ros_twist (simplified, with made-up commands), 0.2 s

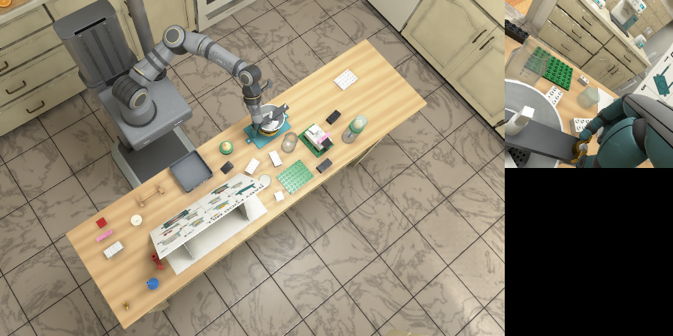R 421 333 132, 0 1 -100, 92 -40 0, 5, tips 4 27 103, 15 52 105, 5 36 62. Base. Camera 871 -134 1500, -22 24 -95, 59 80 7

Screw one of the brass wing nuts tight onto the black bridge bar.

twist: {linear: {x: -0.005, y: -0.003, z: 0.063}, angular: {x: 0.01, y: 0.00, z: 0.55}}
gripper: {position: 0.017}
thumb: {thumb_x: 0.018, thumb_y: -0.015, thumb_z: 0.002}
index: {index_x: -0.001, index_y: 0.014, index_z: 0.001}
middle: {middle_x: 0.000, middle_y: 0.000, middle_z: 0.000}
cmd_vel: {linear: {x: 0.000, y: 0.000}, angular: {z: 0.00}}
